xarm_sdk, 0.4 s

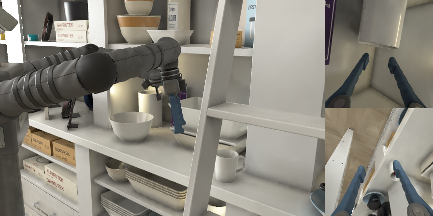R 627 -220 230, 17 -8 -98, 41 91 -1, 78. L 707 497 249, 10 94 -33, -99 10 0, 54. Camera 283 -1184 534, 27 93 -23, 96 -28 0
right.set_servo_cartesian([626.8, -219.6, 230.4, -179.7, 11.0, 156.1])
right.set_gripper_position(533)
left.set_servo_cartesian([706.6, 496.8, 248.8, -179.8, 70.9, -95.9])
left.set_gripper_position(373)

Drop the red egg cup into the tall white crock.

left.set_servo_cartesian([658.3, 393.0, 264.8, -180.4, 62.2, -100.3])
